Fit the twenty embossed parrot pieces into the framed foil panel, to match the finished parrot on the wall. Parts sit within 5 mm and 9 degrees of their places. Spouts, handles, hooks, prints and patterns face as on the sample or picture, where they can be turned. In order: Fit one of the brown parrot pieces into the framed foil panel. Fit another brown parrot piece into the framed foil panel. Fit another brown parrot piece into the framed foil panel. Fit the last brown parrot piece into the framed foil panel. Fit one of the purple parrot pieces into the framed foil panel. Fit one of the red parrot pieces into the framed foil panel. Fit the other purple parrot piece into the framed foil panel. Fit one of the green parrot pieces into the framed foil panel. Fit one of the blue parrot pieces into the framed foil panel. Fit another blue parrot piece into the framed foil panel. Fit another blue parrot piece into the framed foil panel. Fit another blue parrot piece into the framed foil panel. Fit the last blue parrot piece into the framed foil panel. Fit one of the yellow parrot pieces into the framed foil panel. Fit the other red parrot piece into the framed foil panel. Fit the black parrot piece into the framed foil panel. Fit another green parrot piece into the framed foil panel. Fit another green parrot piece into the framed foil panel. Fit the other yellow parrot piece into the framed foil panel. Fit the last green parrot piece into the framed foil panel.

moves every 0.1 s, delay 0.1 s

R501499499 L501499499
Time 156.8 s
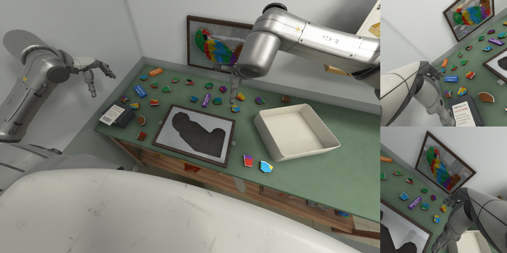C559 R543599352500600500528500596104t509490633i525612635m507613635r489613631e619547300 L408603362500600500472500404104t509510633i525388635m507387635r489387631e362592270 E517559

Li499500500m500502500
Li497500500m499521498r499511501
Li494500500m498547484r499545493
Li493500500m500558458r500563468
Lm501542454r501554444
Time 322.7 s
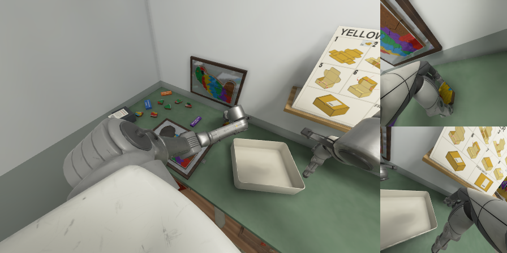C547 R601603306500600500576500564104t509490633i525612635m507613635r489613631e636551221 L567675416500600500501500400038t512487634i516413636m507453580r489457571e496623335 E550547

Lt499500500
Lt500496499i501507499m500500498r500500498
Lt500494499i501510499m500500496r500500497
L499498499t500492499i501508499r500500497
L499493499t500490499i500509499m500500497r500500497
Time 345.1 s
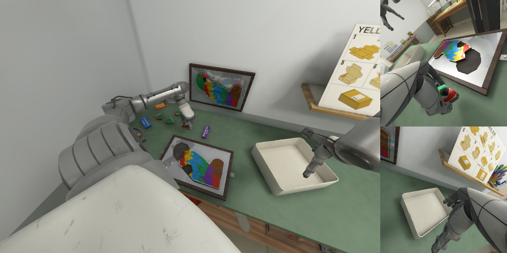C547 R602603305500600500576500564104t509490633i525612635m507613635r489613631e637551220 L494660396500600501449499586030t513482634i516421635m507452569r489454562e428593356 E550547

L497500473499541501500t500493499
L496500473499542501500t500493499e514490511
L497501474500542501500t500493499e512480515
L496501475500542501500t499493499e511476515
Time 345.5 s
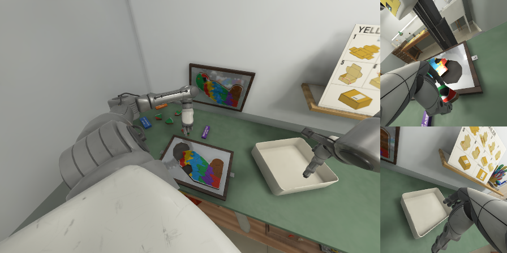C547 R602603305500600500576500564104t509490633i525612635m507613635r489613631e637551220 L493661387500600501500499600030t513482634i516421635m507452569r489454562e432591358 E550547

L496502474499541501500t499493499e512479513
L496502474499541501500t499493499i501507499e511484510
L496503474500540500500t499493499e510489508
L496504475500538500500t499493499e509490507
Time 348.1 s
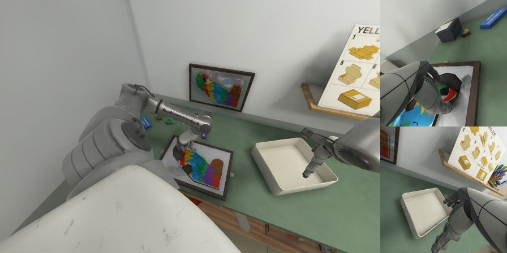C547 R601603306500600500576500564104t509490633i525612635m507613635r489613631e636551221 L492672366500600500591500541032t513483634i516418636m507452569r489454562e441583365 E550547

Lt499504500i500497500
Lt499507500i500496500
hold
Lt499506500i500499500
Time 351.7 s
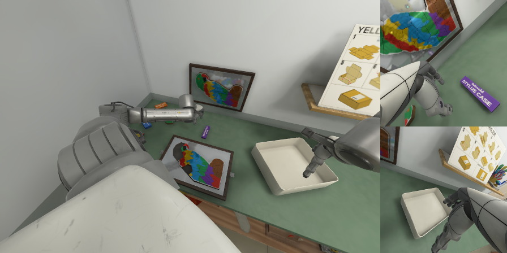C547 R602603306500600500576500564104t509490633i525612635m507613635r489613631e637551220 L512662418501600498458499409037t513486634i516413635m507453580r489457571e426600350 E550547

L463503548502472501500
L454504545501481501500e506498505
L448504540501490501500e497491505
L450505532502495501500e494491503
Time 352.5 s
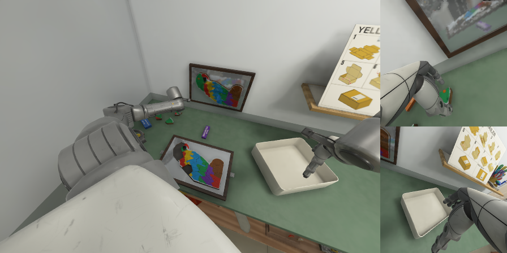C547 R602603305500600500576500564104t509490633i525612635m507613635r489613631e637551220 L481667447501600500495500400037t513486634i516413635m507453580r489457571e426598352 E550547

L494502501
hold
hold
hold
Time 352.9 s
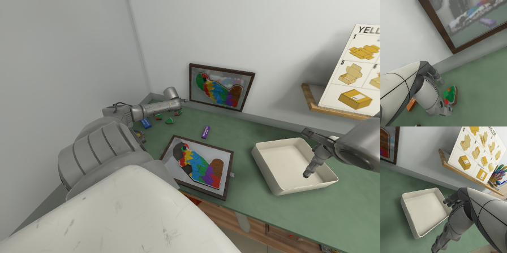C547 R602603305500600500576500564104t509490633i525612635m507613635r489613631e637551220 L477668448500600500495500400037t513486634i516413635m507453580r489457571e425598351 E550547

L500502498
L500507498
L500511498
L501512498i500502500
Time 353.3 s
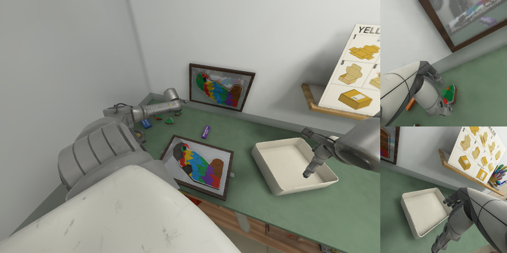C547 R602603306500600500576500564104t509490633i525612635m507613635r489613631e637551220 L477671448500600500495500400037t513486634i516413635m507453580r489457571e427599351 E550547

L500509499500499500500t501497501i500505500
L500505499t501493501i500508500
L500502498t502490501i500510500
L500500498t502491500i500505500
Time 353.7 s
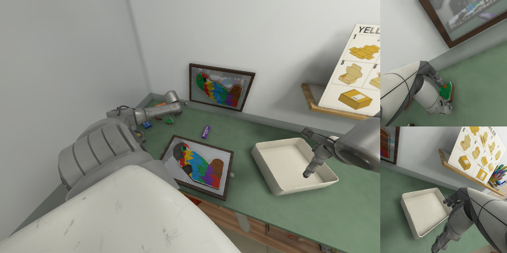C547 R602603305500600500576500564104t509490633i525612635m507613635r489613631e637551220 L478675448500600500496500400027t513480635i516421636m507453580r489457571e428601350 E550547

Lt501492500i500505500
Lt499500499i500505499m500500499
Lt500497498i501509498m500500497r500500497
Lt500497498m500500496
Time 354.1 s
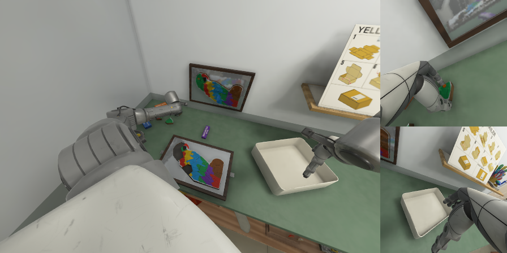C547 R602603306500600500576500564104t509490633i525612635m507613635r489613631e637551220 L478675448500600500496500400026t514479635i516422636m507453580r489457571e428602350 E550547

L500497499t501491499i501509499r500500497
L500492499t500490499i500507499m500500497r500500497
L500486498t500491499m500500497r500500497
L500483496500503500500t501492499i501508499m500500497r500500497
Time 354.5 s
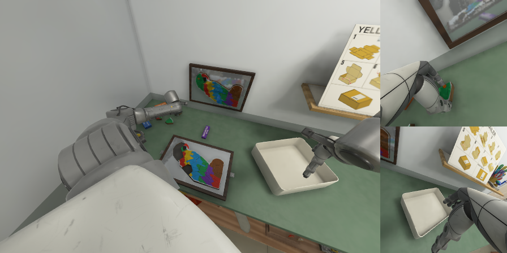C547 R602603305500600500576500564104t509490633i525612635m507613635r489613631e637551220 L478672448500600500496500400025t514479634i516423635m507453575r489457566e427600350 E550547

L500482493500507500500t500492499m500500497r500499497
L500482488500514500500
L501484483500520500500t500492499m500500497r500499498
L502485478500528500500
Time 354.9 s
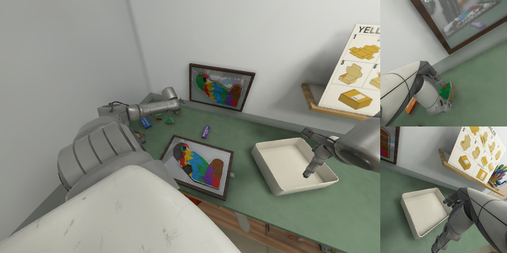C547 R602603305500600500576500564104t509490633i525612635m507613635r489613631e637551220 L478666445500600500482500402025t514479634i517423636m507453572r489456564e422596350 E550547

L502487473500534500500t500492499m500499498r500499499e476459504
L502489469499539500500e480449508
L502490468499541499500
L502492470499539499500
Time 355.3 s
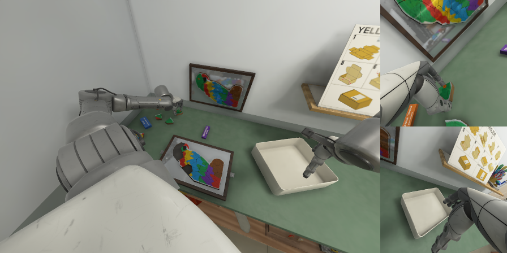C547 R602603306500600500576500564104t509490633i525612635m507613635r489613631e637551220 L479662434499600500436500423026t514479634i517423636m507452570r489455562e412580351 E550547

L502493473499536500500
L502496471499536500500
L504495468499540499500
L504496467499542499500
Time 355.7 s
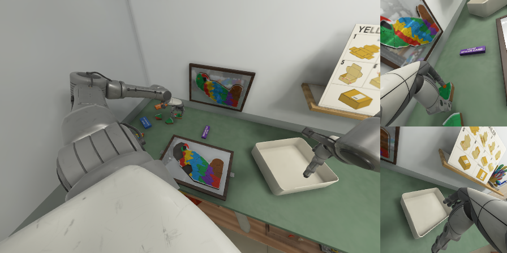C547 R602603306500600500576500564104t509490633i525612635m507613635r489613631e637551220 L480660421499600501404499474026t514480634i517424636m507452569r489455562e410567354 E550547

L504497467499542499500
L503499467499542500500
L504499467499543500500
L504500468499542500500
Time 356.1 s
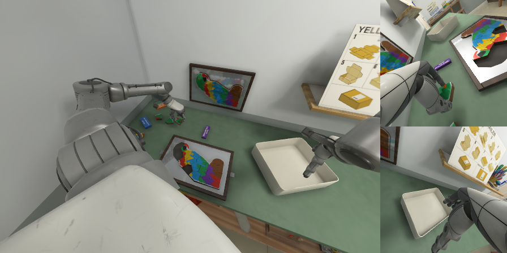C547 R602603306500600500576500564104t509490633i525612635m507613635r489613631e637551220 L481660409500600501404500526026t514480634i517424636m507452569r489455562e412572353 E550547

L503500468499542500500
L503501467499542501500e519509509
L503501467499542501500e520507510
L503502468499542501500
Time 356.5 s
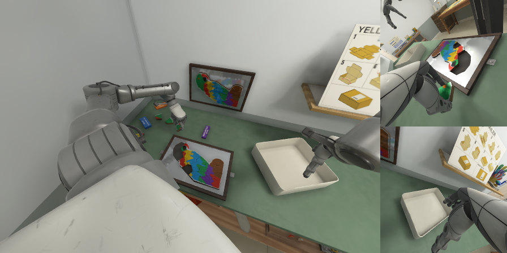C547 R602603305500600500576500564104t509490633i525612635m507613635r489613631e637551220 L483661395500600501442499581026t514480634i517424636m507452569r489455562e418577357 E550547

L503503467499542501500
L503504468499542501500
L503504468500541501500
L503505471500537500500
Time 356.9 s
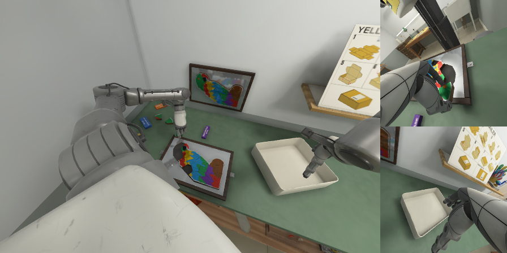C547 R602603305500600500576500564104t509490633i525612635m507613635r489613631e637551220 L484663383500600500491500600026t514480634i517424636m507452569r489455562e422580358 E550547

L503505475500531500500
L502506481499524501500
L502506486499517501500
L501504492500510500500
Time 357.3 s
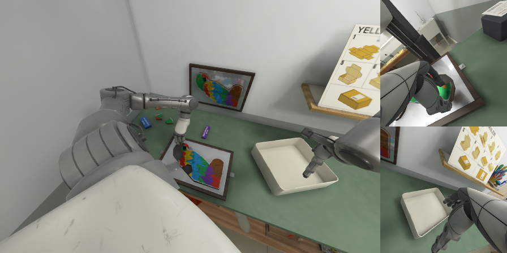C547 R602603306500600500576500564104t509490633i525612635m507613635r489613631e637551220 L485666374500600500535500594026t514480634i517424636m507452569r489455562e427584359 E550547

L500502496
hold
hold
L500499498
L499503498
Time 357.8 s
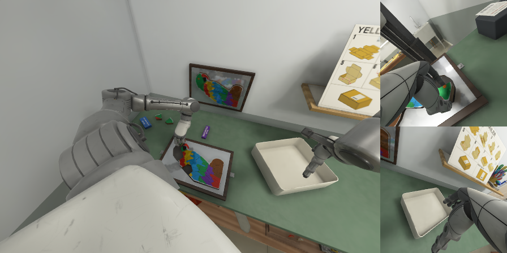C547 R602603306500600500576500564104t509490633i525612635m507613635r489613631e637551220 L485667373500600500538500593026t514480634i517424636m507452569r489455562e427584359 E550547

L498506497
L499507497
L500506498
L500504497
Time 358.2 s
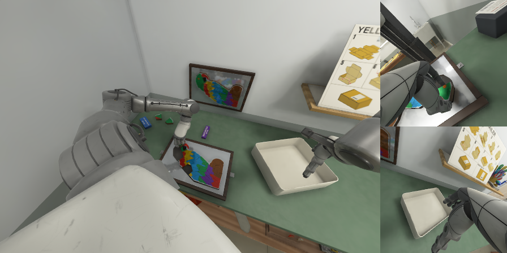C547 R602603306500600500576500564104t509490633i525612635m507613635r489613631e637551220 L485669372500600500538500593026t514480634i517424636m507452569r489455562e427586358 E550547

L501502496
L501501496
L500501498
L499502499
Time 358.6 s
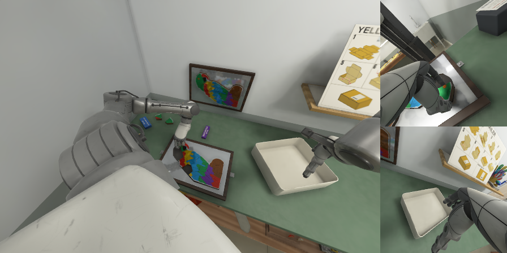C547 R602603306500600500576500564104t509490633i525612635m507613635r489613631e637551220 L485671372500600500538500593026t514480634i517424636m507452569r489455562e427587358 E550547

L499502500t500494500i500506499
L500502499t500498500i500502500
L500501499t500501500i500499500
hold
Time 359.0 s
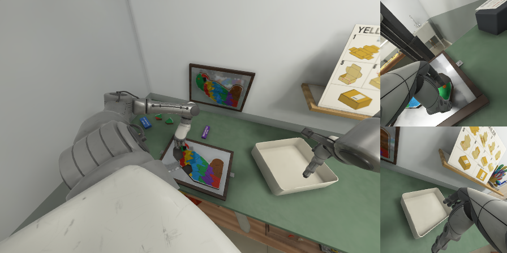C547 R602603306500600500576500564104t509490633i525612635m507613635r489613631e637551220 L485672372500600500537500593026t514480634i516423636m507452569r489455562e428587358 E550547

Lt500501500
Lt500502500i501500500
Lt499504500i500497500
Lt499508500i500493500m500501503r500501503
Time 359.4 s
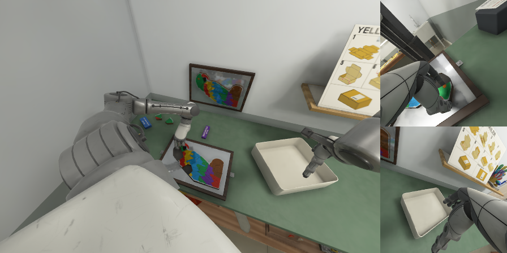C547 R602603306500600500576500564104t509490633i525612635m507613635r489613631e637551221 L485672372500600500537500593027t514480634i517421636m507452569r489455562e427587358 E550547

Lt499508500i500493499m500501506r500501505
Lt499508500i500496499m500500507r500501506
L501498499i500500499m500500507r500501505
L503489502500497501500r500501504
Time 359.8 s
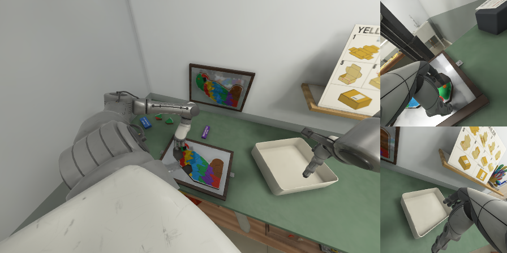C547 R602603306500600500576500564104t509490633i525612635m507613635r489613631e637551221 L485672372500600500537500593037t513487634i517414635m507453576r489456568e427587358 E550547

L507480507500493501500t500503500i500497500m500500503
L513477514500487500500i500495500
L519480521500481499500t500499500
L524484530500473500500
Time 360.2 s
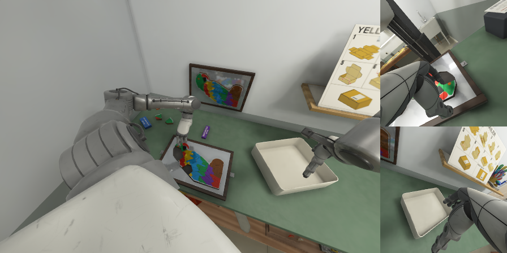C547 R602603306500600500576500564104t509490633i525612635m507613635r489613631e637551221 L490664378500600500520500598042t512490634i517411635m507453580r489457571e430585360 E550547

L526488535500468500500t500498500
L524491538500464500500
L520494537501462499500t500499500e513501505
L514496535501461499500
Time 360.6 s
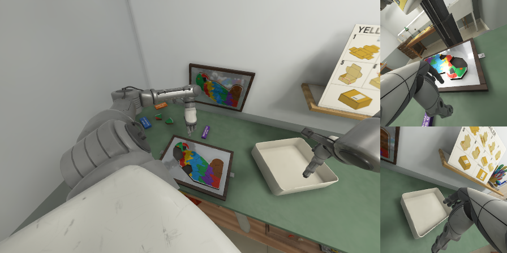C547 R601603306500600500576500564104t509490633i525612635m507613635r489613631e636551220 L499661392499600499477501597041t512488634i517410635m507453580r489457571e435586362 E550547

L509497533501461499500
L503499531501461500500
L497500529501460500500
L491501527501460500500
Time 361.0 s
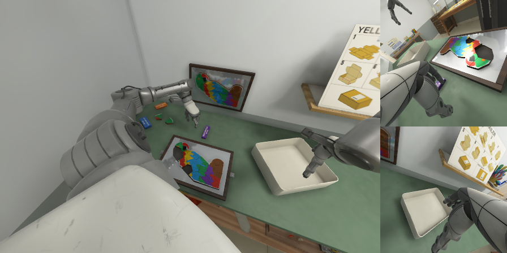C547 R601603305500600500576500564104t509490633i525612635m507613635r489613631e637551220 L502660406499600499428500569040t512488634i517410635m507453580r489457571e436586362 E550547

L485501524501461500500e475494491
L479502521502461500500e470491489
L473503518502461499500e467490487
L467504516502460499500
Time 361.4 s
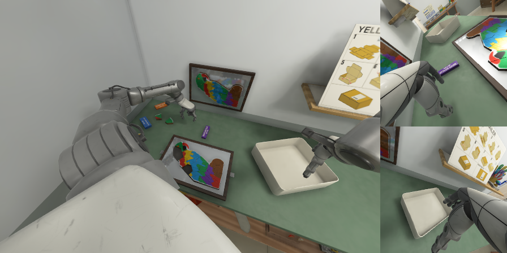C547 R602603305500600500576500564104t509490633i525612635m507613635r489613631e637551220 L494662418499600499401500512040t512488634i517410635m507453580r489457571e422582357 E550547

L462505514501461500500
L457506511501462500500
L454507509501463500500
L455507505501467500500
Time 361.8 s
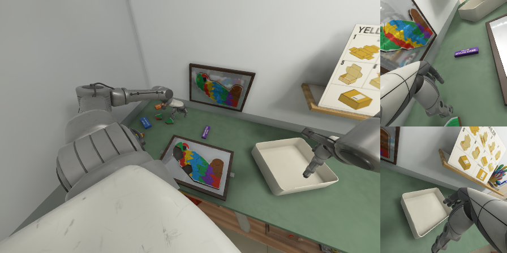C547 R602603305500600500576500564104t509490633i525612635m507613635r489613631e637551220 L480664423500600499407499463040t512488634i517410635m507453580r489457571e412576353 E550547

L460507502501473500500
L470507499501481500500
L480507499501488500500
L489505498501493500500
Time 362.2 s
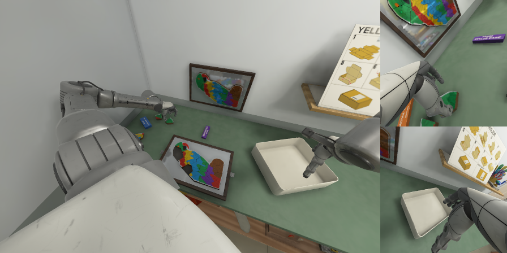C547 R602603306500600500576500564104t509490633i525612635m507613635r489613631e637551220 L465667425500600499426500433040t512488634i517410635m507453580r489457571e404570348 E550547

L495503498
hold
hold
hold
L500502498
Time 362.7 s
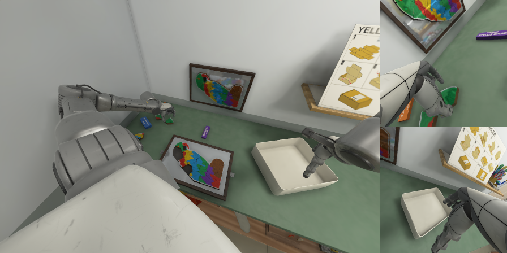C547 R602603306500600500576500564104t509490633i525612635m507613635r489613631e637551220 L463668425500600500429500430040t512488634i517410635m507453580r489457571e402573346 E550547

L500506498500501500500
L500511498
L500512498501501500500i500503500
L500510498t501497500i500506500
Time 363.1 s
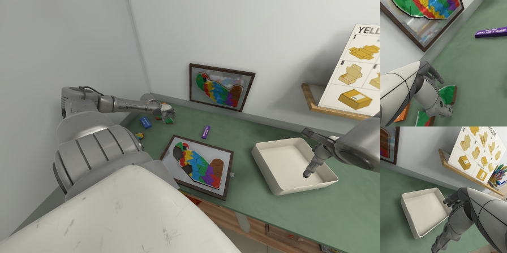C547 R602603306500600500576500564104t509490633i525612635m507613635r489613631e637551220 L463673425500600500428500431040t512488634i517411635m507453580r489457571e403576346 E550547

L500506499t501494500i500509500
Lt502491500i500511500
Lt501492500i499504500
Lt500502500i500499500
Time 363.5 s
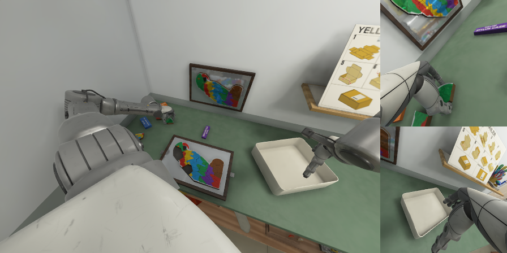C547 R602603306500600500576500564104t509490633i525612635m507613635r489613631e637551220 L463675425500600500428501431030t513482634i516420635m507453580r489457571e404578345 E550547

Lt499500500i500503500m500500499
L500499498t499498499i501507499m500500496r500500497
Lt500494499i501508499
L500498498t500493499i500507499m500500497r500500497
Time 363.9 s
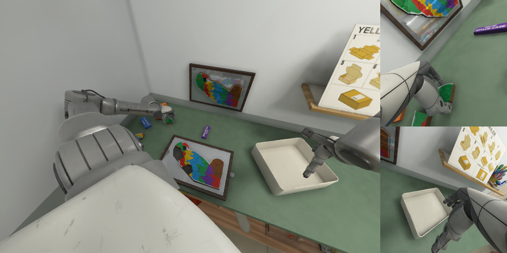C547 R602603306500600500576500564104t509490633i525612635m507613635r489613631e637551220 L463675425500600500428500431030t513483634i517421635m507453577r489457569e404578345 E550547

L500493498t500493500m500500497r500500497
L500487498t500493500m500500497r500500497
L500483497500503500500t500493499m500500497r500500497
L501481494500507500500t500493499m500500497r500499497
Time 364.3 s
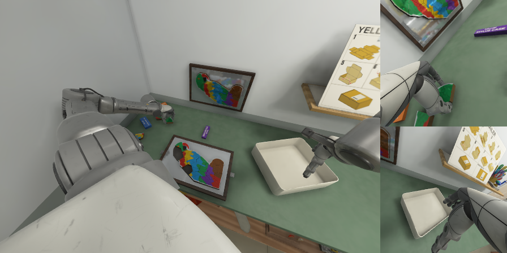C547 R602603306500600500576500564104t509490633i525612635m507613635r489613631e637551220 L463671425500600500427500432029t513482634i516421635m507453573r489457565e403574346 E550547

L501481491500513501500
L501483487499519501500t500494499i501507499m500499497r500499498
L503485482499527500500t500494499r500499499
L504486478499534500500t500494499r500498499
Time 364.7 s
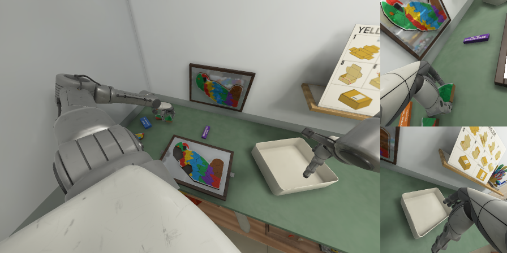C547 R602603306500600500576500564104t509490633i525612635m507613635r489613631e637551220 L464665420499600500411499454030t513483634i516421635m507452570r489455563e402565348 E550547

L504489475499539499500t500493499
L504490475499541499500t500493499
L505492474499541500500t500493499
L505494474499541500500t500493500
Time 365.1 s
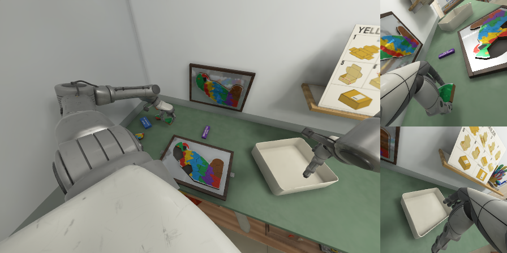C547 R602603306500600500576500564104t509490633i525612635m507613635r489613631e637551220 L465661412500600501400500502030t513483634i516421635m507452569r489454562e402571346 E550547

L504496474499542500500t500493500e517511511
L504496474499541500500t500493499
L503497474499541500500t500493499
L503499474499541501500t499493499
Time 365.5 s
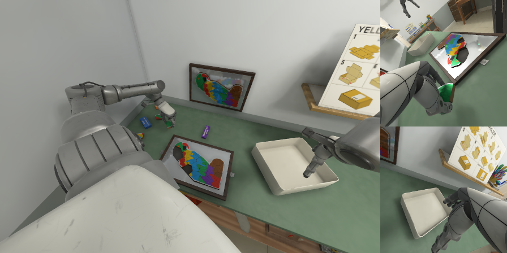C547 R602603306500600500576500564104t509490633i525612635m507613635r489613631e637551220 L467660400500600501423500563030t513483634i516421635m507452569r489454562e408575350 E550547

L504500474499541501500t499493499
L504499474499541501500t499493499
L504499474500541501500t499493499
L504500474500542500500t499493499e515504509
